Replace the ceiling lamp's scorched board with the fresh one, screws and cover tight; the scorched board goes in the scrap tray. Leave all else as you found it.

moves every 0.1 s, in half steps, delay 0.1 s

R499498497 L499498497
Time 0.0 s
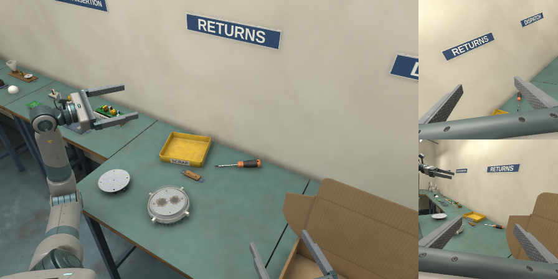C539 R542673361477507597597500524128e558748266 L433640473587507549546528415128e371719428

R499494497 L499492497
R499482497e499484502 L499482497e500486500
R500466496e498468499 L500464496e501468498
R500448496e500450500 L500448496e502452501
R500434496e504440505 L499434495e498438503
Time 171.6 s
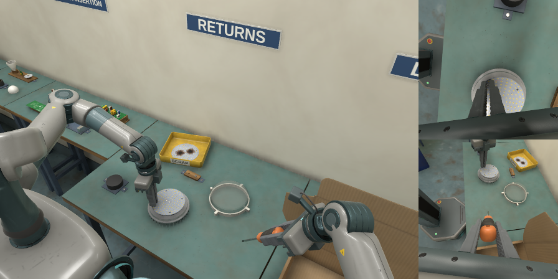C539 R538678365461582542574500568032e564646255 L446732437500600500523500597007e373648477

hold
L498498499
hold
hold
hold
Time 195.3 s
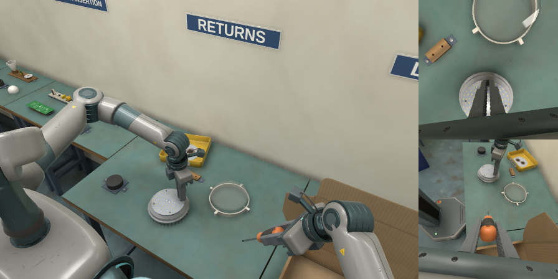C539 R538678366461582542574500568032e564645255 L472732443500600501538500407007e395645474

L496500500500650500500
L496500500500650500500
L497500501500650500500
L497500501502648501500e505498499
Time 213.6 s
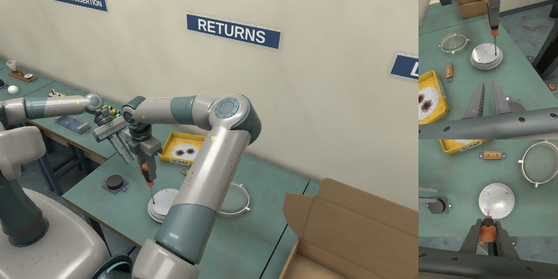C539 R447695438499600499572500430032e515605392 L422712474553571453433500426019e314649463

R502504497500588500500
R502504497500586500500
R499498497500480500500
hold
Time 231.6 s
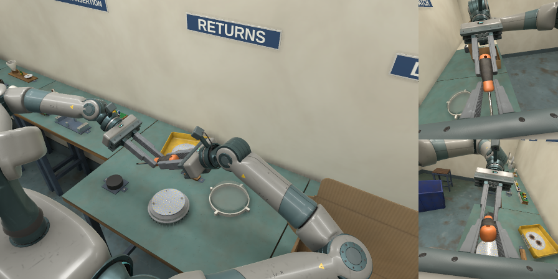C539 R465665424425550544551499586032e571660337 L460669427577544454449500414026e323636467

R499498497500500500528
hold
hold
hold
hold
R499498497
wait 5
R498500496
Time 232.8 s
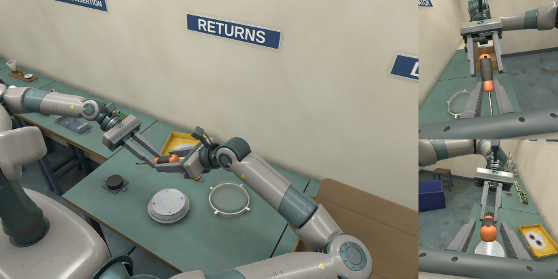C539 R464665424425550544551499586060e571660337 L460669427577544454449500414026e323636467

hold
hold
R499498497
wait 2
R519484488
R541472473
R571456455
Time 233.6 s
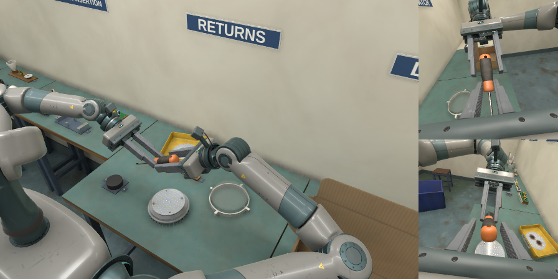C539 R465665424425550544551499586060e571660337 L460669427577544454449500414026e323636467

R592452440498500499500 L503498499
R607466425494504494500 L520510514502496504500
R612486416490506490500 L540524534502492508500
R612512409487510486500 L568540559504488514500
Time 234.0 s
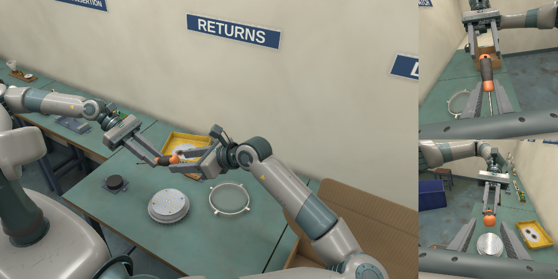C539 R478658415426551544551500586060e574658322 L460669428577544455449500414026e324636467

R611530407485512482500e507478366 L586554579503484518500e595474531
R610540404483514481500 L598562590505480519500e609468530
R610542404483516481500 L602564595505478519500e616470527
R608544403483516481500 L601564597505478519500e619470522
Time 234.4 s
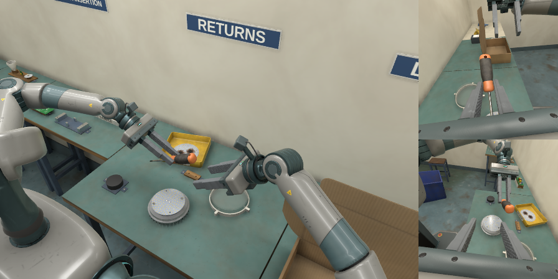C539 R497662401434560545557501582060e576654300 L473678439576552461456497410026e338633472

R608544403484516479500 L603564598505478519500e624476517
R608544403484516479500 L602564600508478518500
R607542405484516479500 L602564600508476518500
R605542405484516479500 L602564600508476518500
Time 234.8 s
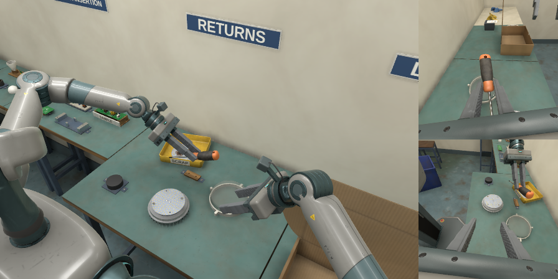C539 R516669385446571545565502576060e572651277 L491689455574561471467495406026e357629475

R599540411485516482500 L602564600506476517500
R582532425488514484500 L600564599507476516500
R562524443491510488500 L600562599507474516500
R536512465493506492500 L600562599507474516500
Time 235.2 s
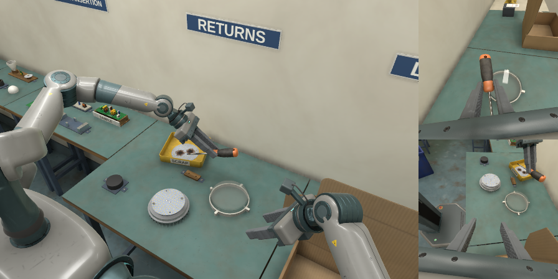C539 R533676370457579543572501570060e566647259 L508700472570569482480495402026e379630475

L599564600507474516500
L597570597508476514500
L589580590509478512500
L567600568507482508500
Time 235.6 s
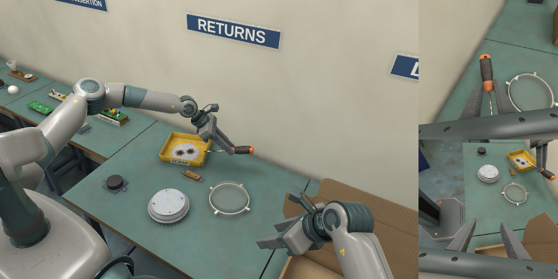C539 R538678366461582542574500568060e564646256 L525711488565576493494497400026e402637471

L543618545506486506500e592590460
L519618523503492502500
R496498500 L506602510
L498576503
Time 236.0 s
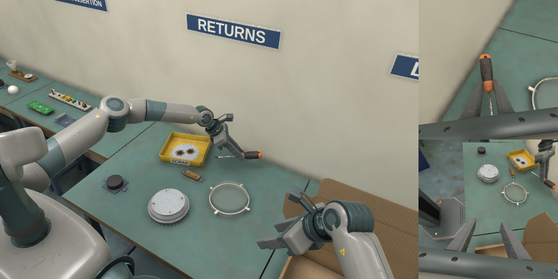C539 R538678366461582542574500568060e564646256 L535730497561579501502499400026e418650465

L497552501
L497528498
hold
L497502498
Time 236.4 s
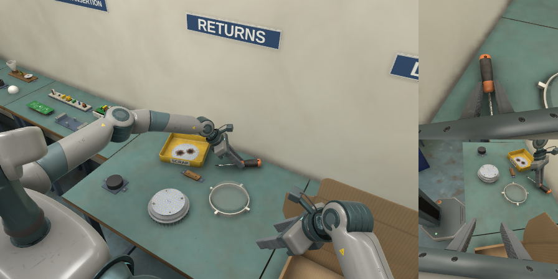C539 R538678366461582542574500568060e564646255 L535740498561579501502500400026e420659463

hold
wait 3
R497498501
R496498502
hold
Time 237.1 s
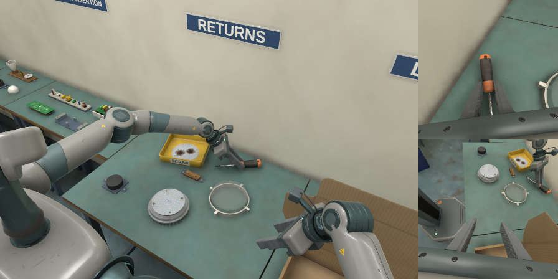C539 R538678366461582542574500568060e564646256 L535741498561579502503500400026e420659463

hold
hold
L497500498500500500522
hold
hold
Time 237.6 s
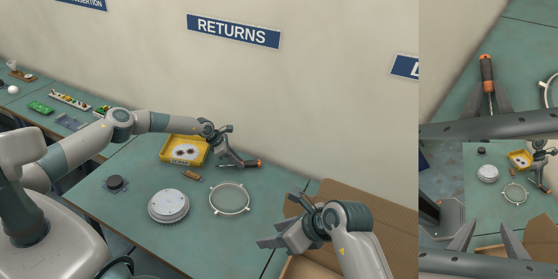C539 R538678366461582542574500568060e564646256 L535741498562579502503500400028e420659463

L498496499
hold
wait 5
L494496499
hold
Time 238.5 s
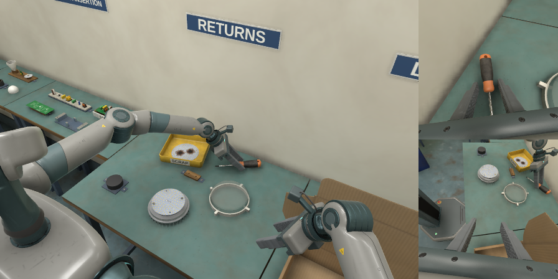C539 R538678366461582542574500568060e564646256 L535741498561579501502500400048e420659463

hold
hold
hold
L482478499
L465456496
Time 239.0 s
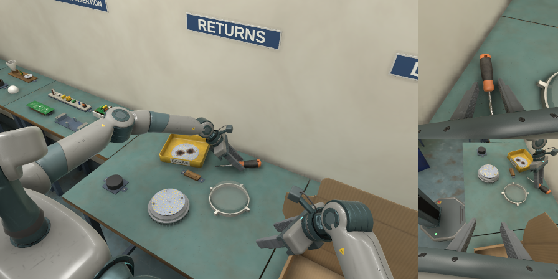C539 R538678366461582542574500568060e564646256 L535741498561579501502500400048e420659463

L443428486498496503500
L429418467492490509500
L429426430485480519500
R497498498 L437446397478470527488
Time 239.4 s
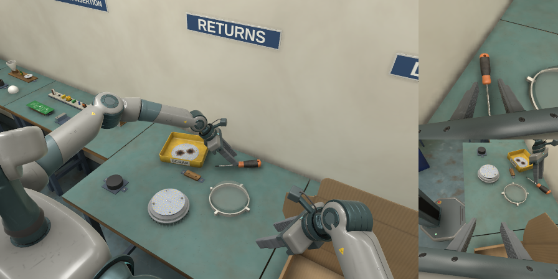C539 R537678366461582542574500568060e564646256 L526730495559580502506498400048e412647468

L445464374474462534500e527378469
L450476366474456538500e536408465
L452480362475452541500e539434464
L452480362479450541500e549442459
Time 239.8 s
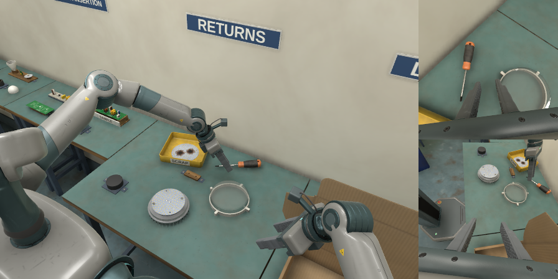C539 R538678366461582542574500568060e564646256 L518724475544590501528488405036e412625465

L455478361482450540500e560438447
L456478360484450539500e570432434
L456480360486448540500
L455484361491448541500
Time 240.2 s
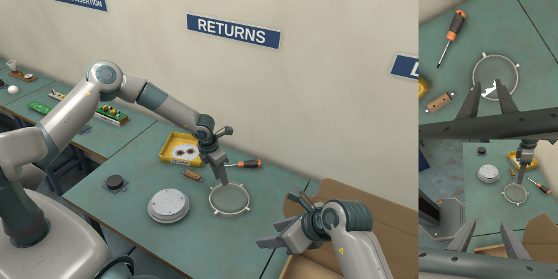C539 R537678366461582542574500568060e564646256 L511721452522597501557488419036e420613457

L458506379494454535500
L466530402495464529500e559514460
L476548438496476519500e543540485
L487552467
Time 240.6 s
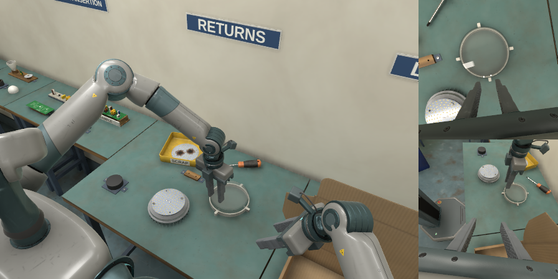C539 R538678366461582542574500568060e564646256 L505723433503600501577498436036e431606445

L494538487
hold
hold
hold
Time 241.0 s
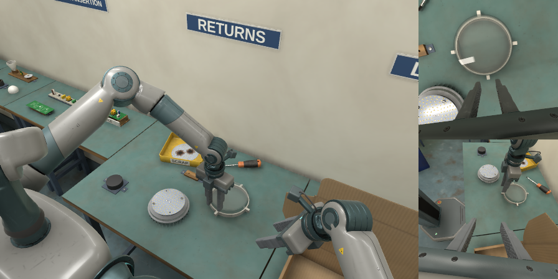C539 R537678366461582542574500568060e564646256 L504729431500600500579500439036e435612445

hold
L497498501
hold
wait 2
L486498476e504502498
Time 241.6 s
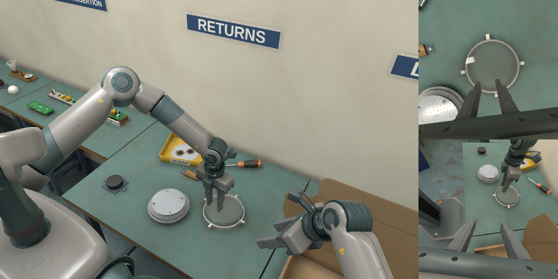C539 R538678366461582542574500568060e564646256 L504729431500600500579500439036e435612445

L478500450e499504502
L466504423500498500500e506498494
L462514414
L471538430e523516488
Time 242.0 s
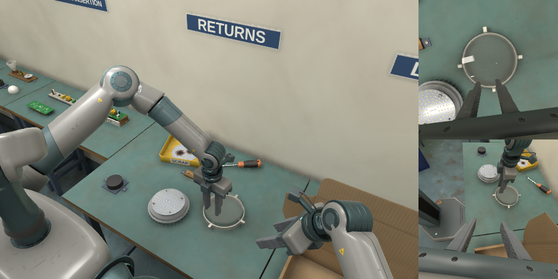C539 R538678366461582542574500568060e564647256 L501729424500600500579500439036e435611445

L482560460e520552505
L493568484e517568514
L498558499
L499536502
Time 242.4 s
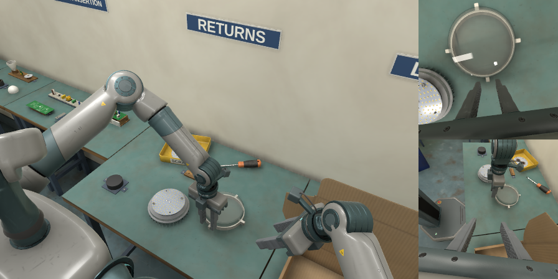C539 R538678366461582542574500568060e564647256 L498737415500600500580500439036e438616445

hold
L497504498
hold
hold
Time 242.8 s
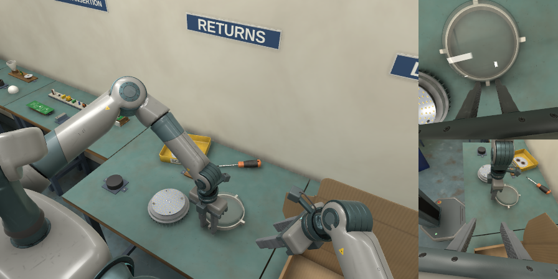C539 R537678366461582542574500568060e564646256 L498742416500600500580500440036e439620445

hold
hold
L498498499500500500464
hold
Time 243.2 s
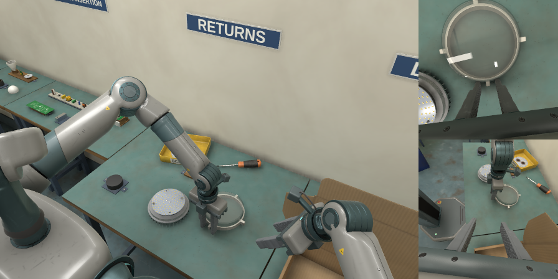C539 R538678366461582542574500568060e564646256 L498742416500600500580500440036e439620445

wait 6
L497500501
hold
hold
L497472501
L496444500500498500500
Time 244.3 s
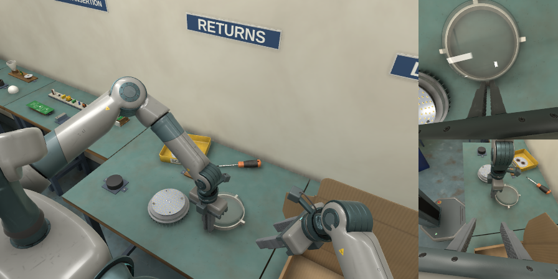C539 R537678366461582542574500568060e564646256 L498742416500600500580500440009e439620445

L483410502500486500500
L461396501500468500500
L422418504501438498500
L387452505500410500500
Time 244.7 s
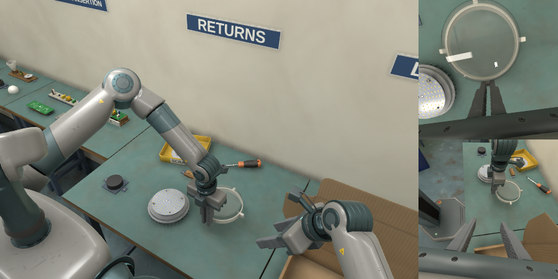C539 R538678366461582542574500568060e564646256 L496731416500600500584500445009e434612446

L365482506500392500500
L364494508499390502500
L387506505499410502500e464448491
L417512504499434502500e474482506
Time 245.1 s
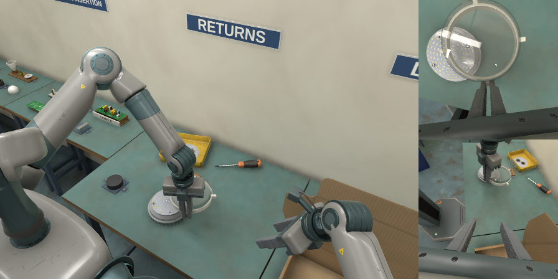C539 R537678366461582542574500568060e564646256 L477725417501600500600499497009e424596445

L452512500501464503500e487502511
L477508501502482501500
L491502500
hold
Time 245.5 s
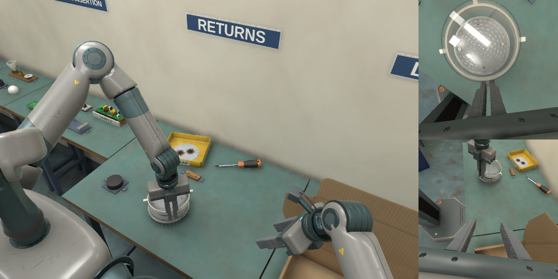C539 R538678366461582542574500568060e564647256 L466727418500600500597500526009e420593446

hold
hold
hold
L496516500
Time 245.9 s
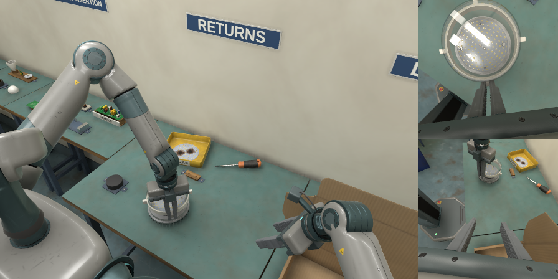C539 R537678366461582542574500568060e564646256 L466727418500600500596500527009e420593446

L496534500e513538517
L497546498e513558530
L498548499e505568540
L497540501e501562535
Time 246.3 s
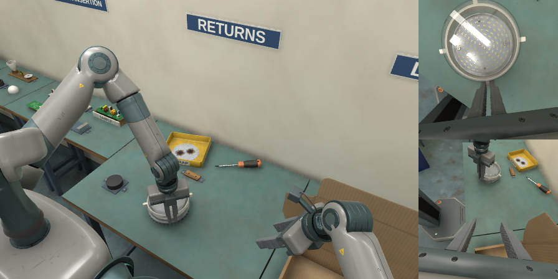C539 R538678366461582542574500568060e564646256 L466732418500600500596500527009e421598448

L497530498e500550528
L497518498e500530516
Le503516506
L497506498
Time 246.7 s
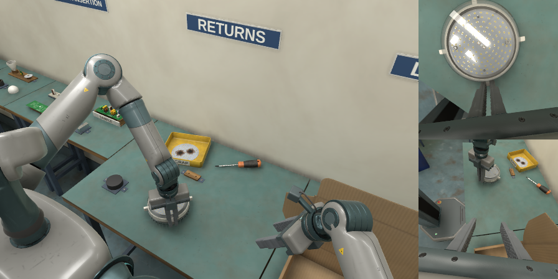C539 R537678366461582542574500568060e564646256 L466737418500600500596500527009e421606453

hold
hold
L483506497500518500500e483526522
L466506495500538500500e461548544
L446506494500564500500e431574569
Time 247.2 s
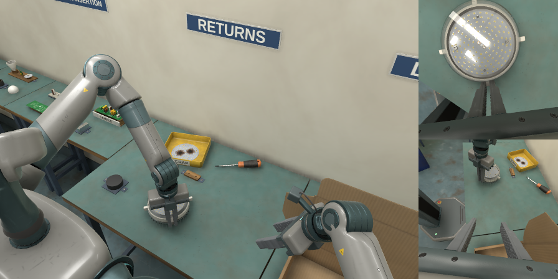C539 R538678366461582542574500568060e564646256 L465737417500600501597500523009e420607454

L431506500499580502500e427566564
L423506509499592502500e412564565
L420506519499596502500e413546552
L422506532499598502500e402548550
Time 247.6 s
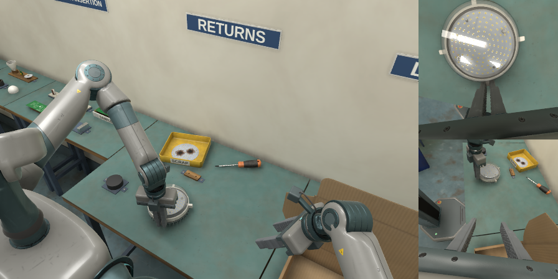C539 R537678366461582542574500568060e564647256 L454737417500600501597500478009e409616463

L426506541499600502500e403534541
L434506552499600502500e395540539
L441506559500600500500e401532529
L451506566502598501500e396540528
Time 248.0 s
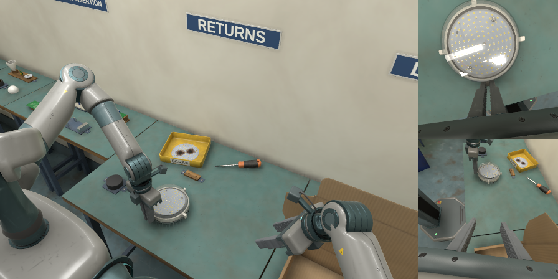C539 R537678366461582542574500568060e564646256 L443737424500600500570500429009e392622471

L461506572502598501500e405532522
L472506578502598501500e421520513
L481506581500598500500e425526510
L495506582500598500500e443524507
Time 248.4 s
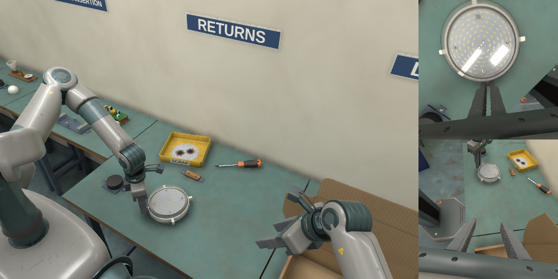C539 R537678366461582542574500568060e564646256 L436737435500600500521500402009e376627475

L505506581501598498500e461518503
L516506581503600499500
L528506576501598498500
L538506570501598498500
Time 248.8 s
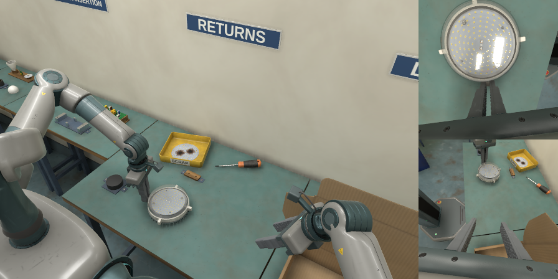C539 R537678366461582542574500568060e564647256 L437737449499600500465500406009e368629475

L547506563501598498500
L555506557501598498500e541508500
L562506549501598498500e551506499
L570506540501598498500
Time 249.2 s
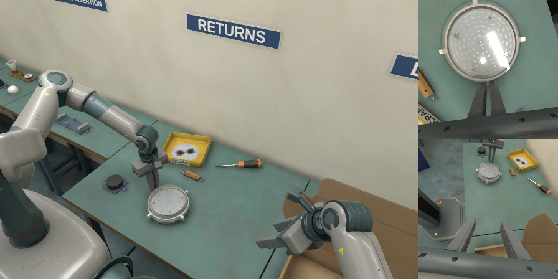C539 R537678366461582542574500568060e564647256 L445737459499600499420499440009e371630475

L574506528503598499500
L578506517503598499500
L579506506501598498500
L579508494501598498500
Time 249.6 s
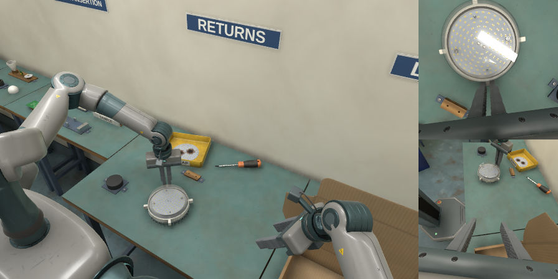C539 R537678366461582542574500568060e564647256 L458737464499600500400499492009e381631475

L576508484501598498500e576520488
L573510473501598498500e575516485
L569510463501598498500
L563510453501600498500
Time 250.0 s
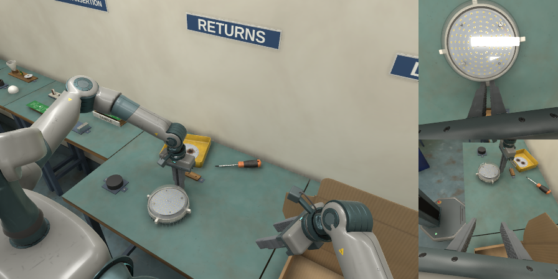C539 R537678366461582542574500568060e564646256 L470737461499600500412500547009e393634473

L557510445501600498500
L548510435501600498500
L539510432500596500500
L527510437500584500500e543512485
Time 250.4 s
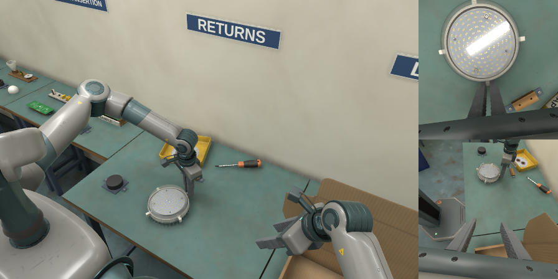C539 R537678366461582542574500568060e564646256 L480738452499600500451499587009e403636471

L517510445500568500500e532506488
L507510463498544499500e520508493
L503510479498524499500e515506495
hold
